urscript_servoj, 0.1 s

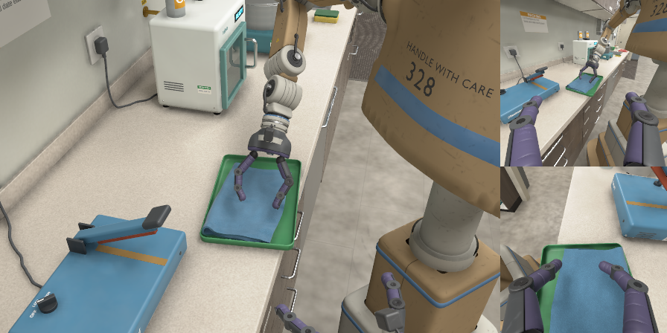R joints -25 74 -33 127 1 -16 127, 273 -271 74, 55 49 -68, 71 -70 7, 57, tips 0 -42 146, 0 32 147. L joints 61 42 -72 76 -55 55 121, 377 115 241, -23 -95 -20, -97 22 7, 126, tips 0 75 146, 0 -74 147. Torso joints 673. Camera 671 411 765, -39 -69 -61, -87 49 0
servoj([-0.4377, 1.2893, -0.5789, 2.2249, 0.0113, -0.2802, 2.2179]) # right
rq_move(139) # right
set_thumb([0.000, -0.042, 0.146]) # right
set_index([0.000, 0.032, 0.147]) # right
servoj([1.0667, 0.7355, -1.2511, 1.3334, -0.9542, 0.9548, 2.1054]) # left
rq_move(0) # left
set_thumb([0.000, 0.075, 0.146]) # left
set_index([0.000, -0.074, 0.147]) # left
set_torso([0.673])

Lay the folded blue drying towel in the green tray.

servoj([-0.4304, 1.2527, -0.5875, 2.2275, 0.0117, -0.3116, 2.1773]) # right
rq_move(174) # right
set_thumb([0.000, -0.032, 0.146]) # right
set_index([0.000, 0.023, 0.147]) # right
